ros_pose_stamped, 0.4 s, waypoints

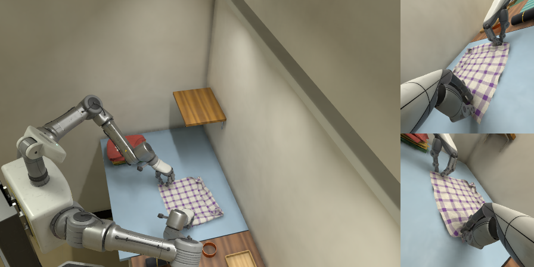R 573 -234 817, 0 0 -100, 91 41 0, 0, tips 20 55 130, 26 61 136, 6 51 132, -11 52 131. L 648 32 825, 3 -4 -100, -63 77 -5, 11, tips 16 -37 134, 25 -64 136, 6 -64 135, -11 -65 131. Base. Camera -132 -1042 2435, 50 54 -68, 77 -63 7
right_pose: {position: {x: 0.5732, y: -0.2342, z: 0.8168}, orientation: {x: 0.545, y: 0.839, z: 0.003, w: 0.000}}
right_gripper: {position: 0.0000}
right_thumb: {thumb_x: 0.0196, thumb_y: 0.0549, thumb_z: 0.1305}
right_index: {index_x: 0.0262, index_y: 0.0613, index_z: 0.1364}
right_middle: {middle_x: 0.0065, middle_y: 0.0506, middle_z: 0.1315}
right_ring: {ring_x: -0.0112, ring_y: 0.0520, ring_z: 0.1314}
left_pose: {position: {x: 0.6485, y: 0.0317, z: 0.8252}, orientation: {x: -0.335, y: 0.942, z: -0.023, w: 0.009}}
left_gripper: {position: 0.0108}
left_thumb: {thumb_x: 0.0164, thumb_y: -0.0373, thumb_z: 0.1342}
left_index: {index_x: 0.0252, index_y: -0.0641, index_z: 0.1355}
left_middle: {middle_x: 0.0062, middle_y: -0.0644, middle_z: 0.1350}
left_ring: {ring_x: -0.0112, ring_y: -0.0646, ring_z: 0.1310}
base: {forward: 0.0000, left: 0.0000, turn_left: 0.000}

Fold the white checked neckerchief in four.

right_pose: {position: {x: 0.5734, y: -0.2355, z: 0.8131}, orientation: {x: 0.545, y: 0.838, z: 0.000, w: 0.000}}
right_thumb: {thumb_x: 0.0213, thumb_y: 0.0752, thumb_z: 0.1184}
right_index: {index_x: 0.0214, index_y: 0.0386, index_z: 0.1261}
right_middle: {middle_x: 0.0063, middle_y: 0.0484, middle_z: 0.1304}
right_ring: {ring_x: -0.0112, ring_y: 0.0519, ring_z: 0.1314}
left_pose: {position: {x: 0.6484, y: 0.0321, z: 0.8158}, orientation: {x: -0.333, y: 0.943, z: -0.025, w: 0.008}}
left_gripper: {position: 0.0280}
left_thumb: {thumb_x: 0.0146, thumb_y: -0.0284, thumb_z: 0.1342}
left_index: {index_x: 0.0251, index_y: -0.0729, index_z: 0.1353}
left_middle: {middle_x: 0.0062, middle_y: -0.0723, middle_z: 0.1350}
left_ring: {ring_x: -0.0112, ring_y: -0.0735, ring_z: 0.1311}
